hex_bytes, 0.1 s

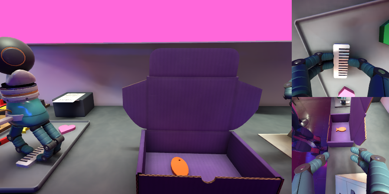R 292 82 233, -67 74 0, 1 0 100, 52, tips 0 -36 146, 12 33 146, -12 34 147. L -263 241 292, 1 100 0, -97 1 23, 30, tips 0 25 129, 12 -22 130, -12 -22 130. Base. Head 0 17. Camera 246, 0 30 96, 100 0 0

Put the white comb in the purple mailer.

8008008008008008009538008008008008008008008008007FF8007E5800800800E308007E880580081C801800810800800800800800800
